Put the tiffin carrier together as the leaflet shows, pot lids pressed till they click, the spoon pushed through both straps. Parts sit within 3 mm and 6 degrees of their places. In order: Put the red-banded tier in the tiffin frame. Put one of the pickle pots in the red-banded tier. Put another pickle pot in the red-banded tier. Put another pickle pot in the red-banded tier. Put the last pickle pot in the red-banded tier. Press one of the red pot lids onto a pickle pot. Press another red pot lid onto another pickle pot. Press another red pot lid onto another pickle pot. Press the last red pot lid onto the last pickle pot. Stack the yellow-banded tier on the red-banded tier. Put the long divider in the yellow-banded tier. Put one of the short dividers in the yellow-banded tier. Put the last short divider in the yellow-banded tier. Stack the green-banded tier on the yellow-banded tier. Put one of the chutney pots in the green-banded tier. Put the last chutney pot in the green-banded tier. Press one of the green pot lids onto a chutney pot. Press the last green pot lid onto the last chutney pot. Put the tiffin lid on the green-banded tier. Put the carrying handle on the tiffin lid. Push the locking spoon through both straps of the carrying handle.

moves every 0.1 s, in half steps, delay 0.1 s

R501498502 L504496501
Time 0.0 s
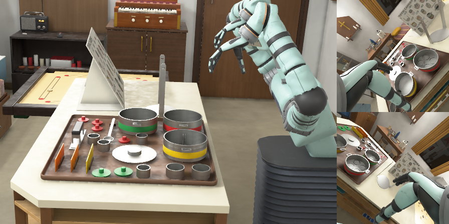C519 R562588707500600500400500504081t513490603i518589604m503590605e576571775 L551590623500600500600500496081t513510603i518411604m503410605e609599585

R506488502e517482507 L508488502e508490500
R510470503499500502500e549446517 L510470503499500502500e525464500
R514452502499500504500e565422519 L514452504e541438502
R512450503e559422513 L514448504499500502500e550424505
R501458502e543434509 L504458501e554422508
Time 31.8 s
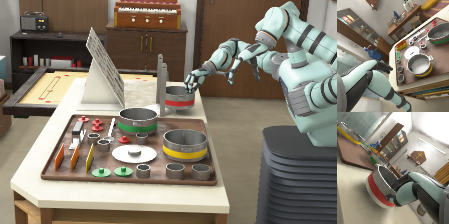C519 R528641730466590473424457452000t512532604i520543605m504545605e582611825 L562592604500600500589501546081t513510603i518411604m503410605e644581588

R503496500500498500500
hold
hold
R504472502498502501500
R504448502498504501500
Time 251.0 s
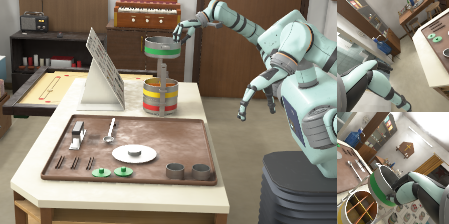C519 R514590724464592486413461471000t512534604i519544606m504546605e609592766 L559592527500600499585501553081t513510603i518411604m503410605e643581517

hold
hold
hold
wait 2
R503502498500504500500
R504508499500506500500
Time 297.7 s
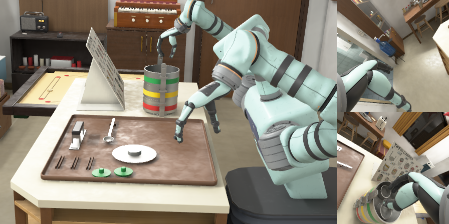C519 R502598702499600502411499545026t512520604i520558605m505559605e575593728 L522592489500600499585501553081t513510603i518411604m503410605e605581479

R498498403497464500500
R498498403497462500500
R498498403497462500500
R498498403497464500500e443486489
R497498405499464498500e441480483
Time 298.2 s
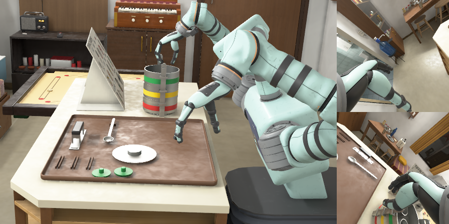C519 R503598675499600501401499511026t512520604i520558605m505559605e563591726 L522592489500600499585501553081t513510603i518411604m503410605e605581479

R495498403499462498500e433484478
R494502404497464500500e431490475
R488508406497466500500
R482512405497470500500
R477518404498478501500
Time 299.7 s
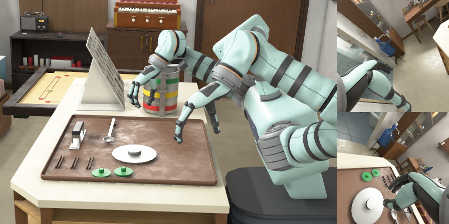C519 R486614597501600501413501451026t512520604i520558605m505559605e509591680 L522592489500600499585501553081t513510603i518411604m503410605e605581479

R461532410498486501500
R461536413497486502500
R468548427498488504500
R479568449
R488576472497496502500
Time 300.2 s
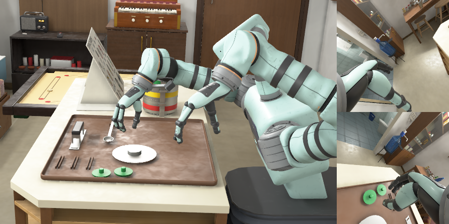C519 R477625573501600501420502440026t512520604i520558605m505559605e502601658 L521592489500600500585501553081t513510603i518411604m503410605e605581479

R496568491498498501500
R501550502
R502530503
R503514500
R503504500
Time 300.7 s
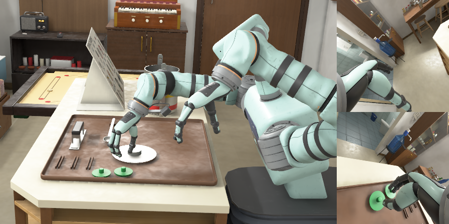C519 R476641569501600500421501439026t512520604i520558605m505559605e501612656 L522592489500600500585501553081t513510603i518411604m503410605e605581479

hold
hold
hold
hold
R502496503
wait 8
R502516503498500501500
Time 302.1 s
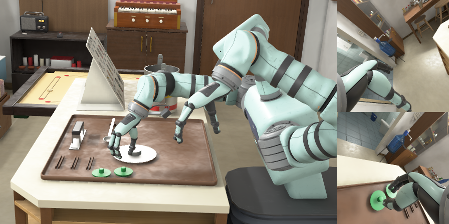C519 R476642569501600500421501439026t512520604i520558605m505559605e501612656 L522592489500600500585500553081t513510603i518411604m503410605e605581479

R501536504
R501540504
R502536503t500503500i500499500m500498500
R504526502501498502500t500505500i500496500m500496500
R503516500t500505500
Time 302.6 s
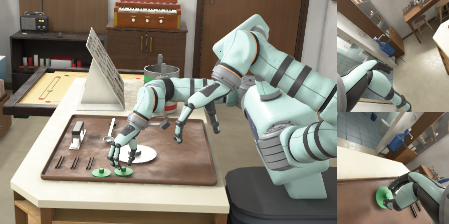C519 R475651569500600500421500439024t513521604i520558605m505558605e501618657 L521592489500600500585500553081t513510603i518411604m503410605e605581479

R503508500t500505500m500496500
Rt500504500i500496500m500496500
R502498503t500504500m500496500
Rt500504500i500496500m500496500
Rt500504500i500496500m500495500
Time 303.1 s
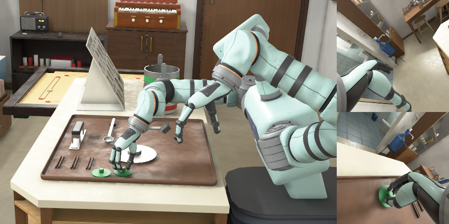C519 R476653569500600500421500438013t513527605i520552605m505553605e501619657 L522592489500600500585501553081t513510603i518411604m503410605e605581479

Rt500505500i500501500m500501500
Rt500505500
Rt500506500
Rt500504499i500497500m500495499
Rt501508497i499492499m500492498
R501496502t501511495i499490498m500490497
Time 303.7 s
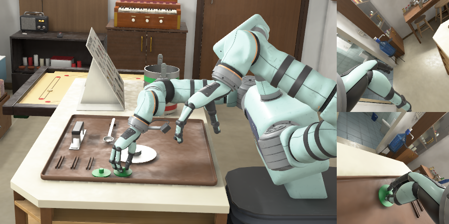C519 R476653569500600500421500438009t513532605i520553605m505553605e501619657 L522592489500600500585501553081t513510603i518411604m503410605e605581479

R501474504498502501500t501512495m500492497
R502450513498506501500
R501446533500516500500
R499452554500528500500
R499456564500536500500
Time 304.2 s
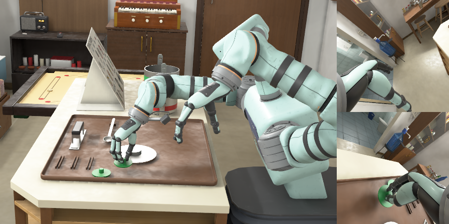C519 R475645572499600500417499444006t513531604i521550605m506550605e501614660 L522592489500600500585500553081t513510603i518411604m503410605e605581479

R497458568502538499500t502514495i498493497m499493497
R497456568500538497500
R498456570499538498500
R498456570500536500500
R498456570502536499500
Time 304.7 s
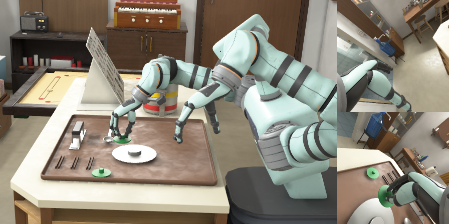C519 R473634590500600499403500475006t513531604i520550605m505550605e504601671 L522592489500600500585500553081t513510603i518411604m503410605e605581479

R498456570502538499500
R496456571502538499500
R496456571502538499500e522466524
R498456570501538502500
R498458570500538500500
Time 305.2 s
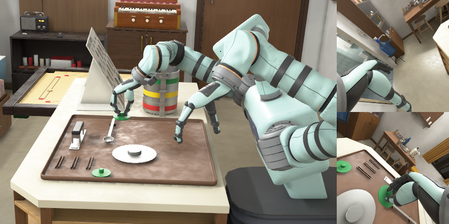C519 R470623609500600499401500510006t513531604i520550605m505549605e510589680 L522592489500600500585500553081t513510603i518411604m503410605e605581479

R498456570502538499500
R498456570502538499500
R498456570502538499500
R498458570502538499500
R501460570500538500500
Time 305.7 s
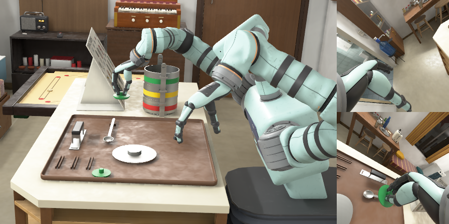C519 R468612628500600499410501544006t513531604i520550605m505549605e518579686 L522592489500600500585501553081t513510603i518411604m503410605e605581479

R505466573500534500500
R512472577503530500500
R522478587503520500500
R529482597e542518563
R537490601
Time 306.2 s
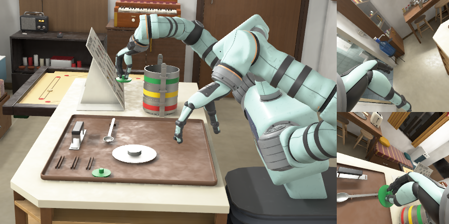C519 R468604649500600499427500568006t513531604i520550605m505549605e527573695 L521592489500600500585500553081t513510603i518411604m503410605e605581479

R541496603
R542498602
R543498599
R543498597
R543498599
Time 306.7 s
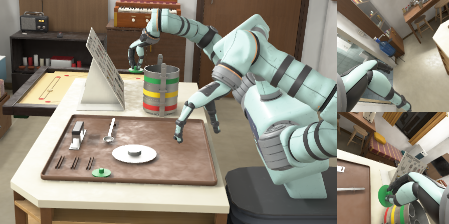C519 R477603677499600499427500568006t513531604i520550605m505549605e543582714 L522592489500600500585501553081t513510603i518411604m503410605e605581479

R543498599
R543496599
R543496597
R540500592
R533512575
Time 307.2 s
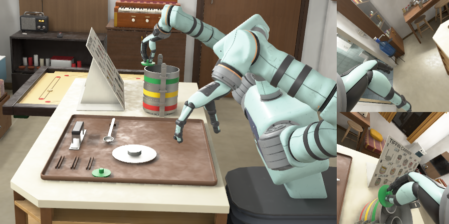C519 R486603705500600499427500568006t513531604i520550605m505549605e561591726 L522592489500600500585501553081t513510603i518411604m503410605e605581479

R524522552t501513496m500494498
R514524527
R506522508500500500500
R502512499
hold
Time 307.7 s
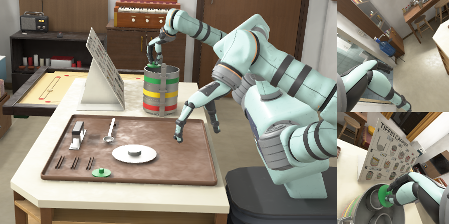C519 R490609718500600499427500568006t513531605i520550605m505549605e571595729 L522592489500600499585501553081t513510603i518411604m503410605e605581479

hold
hold
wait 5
R502496496t500514495
hold
hold
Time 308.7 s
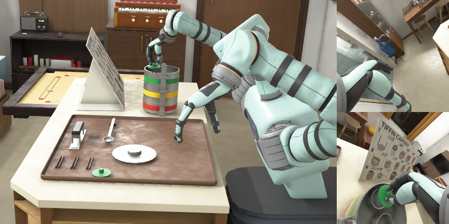C519 R490610717500600499427500568006t512531605i520550605m505549606e571595729 L522592489500600499585501553081t513510603i518411604m503410605e605581479

hold
Rt501509497i499494499m500496498
hold
Ri499494498
hold
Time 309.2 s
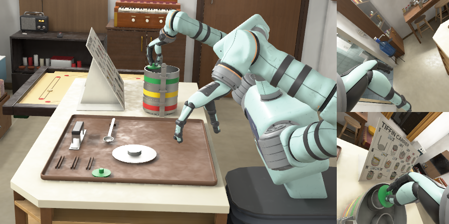C519 R490610717500600499427500568006t512531605i520550606m505549606e571595729 L522592489500600499585501553081t513510603i518411604m503410605e605581479

hold
R502516499504500499500
R500534497506500498500
R500532497
R502520499
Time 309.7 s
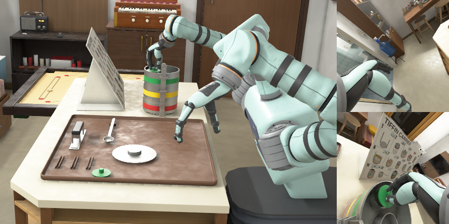C519 R490615717501600502427499568006t512531605i520549605m505549605e572596729 L522592489500600499585501553081t513510603i518411604m503410605e605581479

R503514500
R502512499
R502512499
R502516499t502511497m500494498
R501518502t502512496i498493498
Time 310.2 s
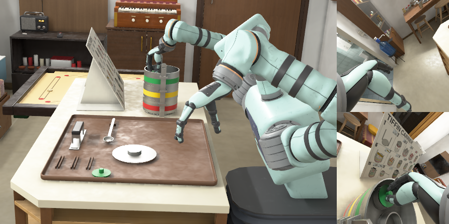C519 R490618717500600502427498568006t512531604i520550605m505550605e573596729 L522592489499600500585501553081t513510603i518411604m503410605e605581479

R501516502t502514495m500492497
hold
hold
R500506503
R500498503
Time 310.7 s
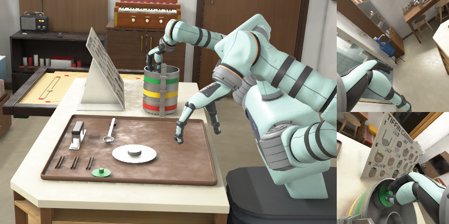C519 R490618717500600502427499568006t512532604i520550605m505550606e573596729 L522592489500600500585500553081t513510603i518411604m503410605e605581479

R500496503
R500496503
hold
Rt501509497i500496498m500495498
R503498500t500503499i500498499m500498499
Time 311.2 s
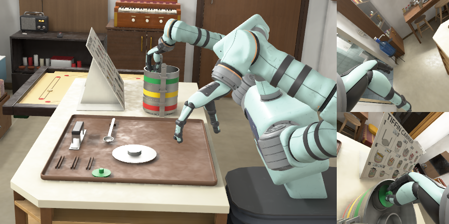C519 R490617717501600502427499568006t512531604i520550606m505550606e572596729 L522592489500600499585501553081t513510603i518411604m503410605e605581479

R503500500t500499500i500501500m500501500
Rt500499500
Rt500498500i499502500m500502500
R502498499t500497500i499502500m500503500
R502492499t500493500i500506500m500506500
R502470499t500492500i500506500m500506500
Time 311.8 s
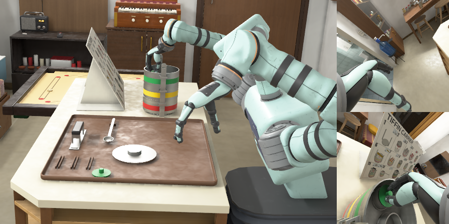C519 R490617717501600502427499568011t512529604i519553606m505553606e573596729 L522592489500600499585501553081t513510603i518411604m503410605e605581479

R501448494500498500500t500496500i500502500m500502500
R493452466500490500500t500495500i500504500m500503500
R484468433500482500500i500502500
R478490410500478500500i500502500
R474510401500474500500
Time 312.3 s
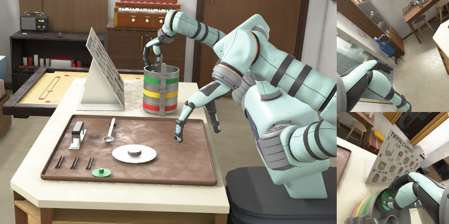C519 R488608707501600502421499561025t512521604i520559606m505558606e567593728 L522592489500600499585501553081t513510603i518411604m503410605e605581479

R475516398500472500500
R475518398498472501500e451484486
R475518398497472500500e447480481
R476518397497472500500e441480475
R475518398498472501500
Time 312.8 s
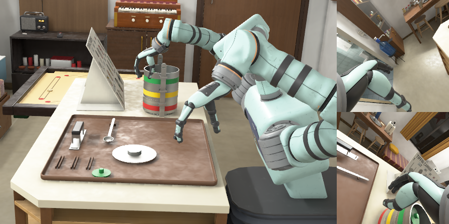C519 R482613679501600502408500539026t512520604i520559606m505559606e554589723 L522592489500600499585501553081t513510603i518411604m503410605e605581479

R475518398498472501500
R474518396497472500500
R474518396497472500500
R475518398498472501500
R475516398498470501500
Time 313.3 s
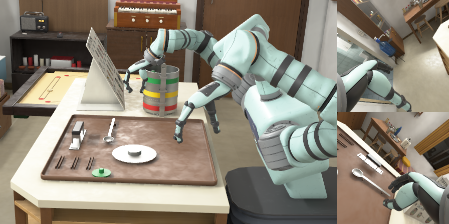C519 R477619650501600502401500513026t512520604i520559606m505559606e537585713 L521592489500600499585501553081t513510603i518411604m503410605e605581479

R475518398498470501500
R475518398497472502500
R475518398496472501500e440506439
R473518399497472500500
R473516399498472501500
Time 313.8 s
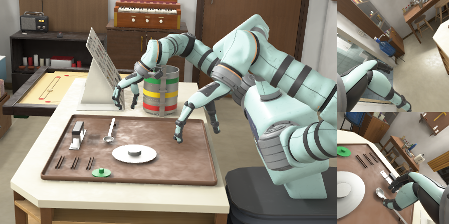C519 R471625621501600502401501486026t512520604i520559606m505559606e520586696 L522592489500600499585501553081t513510603i518411604m503410605e605581479

R475518398497472502500
R475518398497472502500
R473518399497472502500
R474518401497472502500
R474518401498472501500
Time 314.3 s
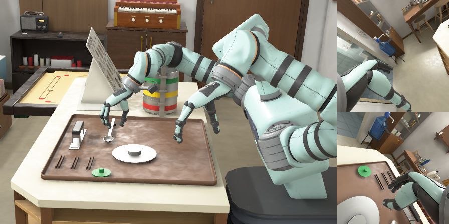C519 R466630592501600501408501461026t512520604i520559606m505559606e508591675 L522592489500600499585501553081t513510603i518411604m503410605e605581479

R473518402498472501500
R474518404497472502500
R480528423498478504500
R486534446498486504500
R492530474497492502500
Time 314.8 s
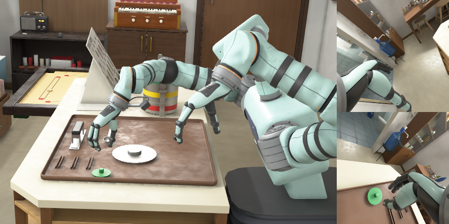C519 R461637567501600501419502441026t512520604i520559606m505559606e503600653 L521592489500600500585500553081t513510603i518411604m503410605e605581479

R498524497
R502512503
R502502503
R501498502
hold
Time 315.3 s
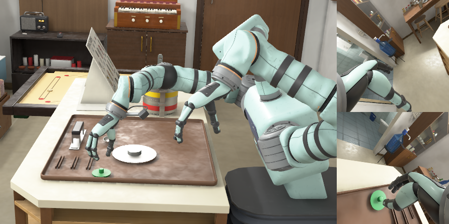C519 R460642565500600500421500439026t512520604i520559606m505559606e502604650 L522592489500600500585501553081t513510603i518411604m503410605e605581479

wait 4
R501496504
hold
hold
R504498502
hold
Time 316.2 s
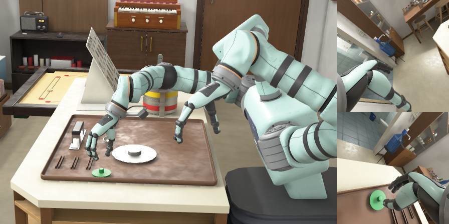C519 R460642565500600500421500439026t512520604i520559606m505559606e502604650 L522592489500600500585500553081t513510603i518411604m503410605e605581479

hold
hold
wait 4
R504514502
R504534502501500502500
R503538500
